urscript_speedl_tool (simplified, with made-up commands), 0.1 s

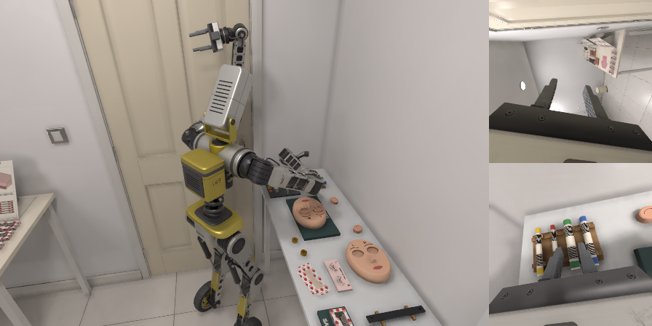R 336 899 1380, 67 72 15, 22 0 -98, 30. L -226 175 1345, -98 15 -16, 19 94 -28, 50. Base. Camera 960, -2 51 86, 100 3 0

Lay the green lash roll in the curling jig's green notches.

right: speedl(in_tool([-0.005, 0.000, 0.086, 0.05, -0.03, -0.01]), a=5)
right: rq_move(186)
left: speedl(in_tool([0.000, 0.000, 0.000, 0.00, 0.00, 0.00]), a=5)
left: rq_move(139)
set_base([0.000, 0.000, 0.00])
